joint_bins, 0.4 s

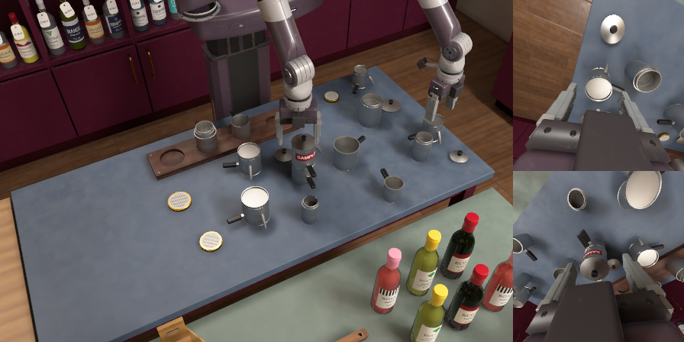R joints -10 66 -16 95 1 34 37, 527 -104 1017, 0 1 -100, -46 -89 -1, 87. L joints 21 71 15 52 0 42 -11, 544 378 934, 0 0 -100, 17 -98 0, 78. Torso joints 882. Base. Camera 1419 -599 1972, -64 26 -73, 43 90 -5

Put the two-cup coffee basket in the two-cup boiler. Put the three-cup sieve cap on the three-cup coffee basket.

155 133 133 124 128 120 86 235 128 128 128 128 128 128 128 212 128 128 128 128
